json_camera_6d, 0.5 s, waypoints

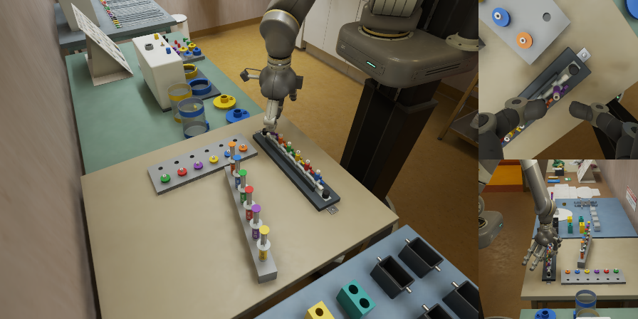R 107 -115 823, 4 71 70, 32 -67 66, 28, tips 0 -27 158, 30 123 159, 0 24 160, -30 124 157. Base. Camera 599, -4 -71 -70
{"arm": {"position": [0.107, -0.115, 0.823], "rotation": [-0.945, -0.205, 0.255, 0.325, -0.673, 0.664], "gripper": 0.028, "thumb": [0.000, -0.027, 0.158], "index": [0.030, 0.123, 0.159], "middle": [0.000, 0.024, 0.160], "ring": [-0.030, 0.124, 0.157]}, "base": [0.000, 0.000, 0.000]}

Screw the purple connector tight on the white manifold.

{"arm": {"position": [0.107, -0.114, 0.823], "rotation": [-0.945, -0.204, 0.256, 0.325, -0.674, 0.663], "gripper": 0.130, "thumb": [0.000, -0.085, 0.178], "index": [0.030, 0.126, 0.156], "middle": [0.000, 0.084, 0.180], "ring": [-0.030, 0.124, 0.157]}, "base": [0.000, 0.000, 0.000]}
